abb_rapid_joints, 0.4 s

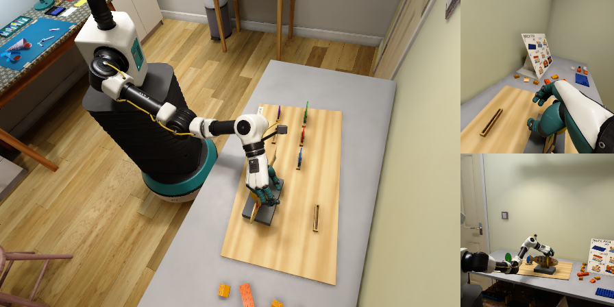R joints 64 21 53 -35 -79 95, 663 -567 148, 46 -27 -85, -23 -96 18, 35, tips 15 22 124, 23 72 125, 6 72 125, -10 40 66, -21 39 59. Torso joints 218. Base. Camera 641 -863 864, -15 52 -84, 99 7 -14
MoveAbsJ [64.5,20.9,52.6,-34.8,-79.1,94.5], vmax, fine, tool0;
g_MoveTo 35.4;
Set_thumb [15.4,21.6,124.2];
Set_index [23.5,72.1,125.4];
Set_middle [5.8,72.0,125.0];
Set_ring [-9.9,40.0,65.6];
Set_little [-20.9,39.5,59.2];
Set_torso [218.5];
Set_base [0.0,0.0,0.0];

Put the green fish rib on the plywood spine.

MoveAbsJ [64.9,19.8,61.9,-30.9,-82.3,85.4], vmax, fine, tool0;
g_MoveTo 35.3;
Set_thumb [15.4,21.7,124.2];
Set_index [23.7,72.3,125.3];
Set_middle [5.5,72.4,125.0];
Set_ring [-9.9,40.0,66.1];
Set_little [-20.9,39.6,59.5];
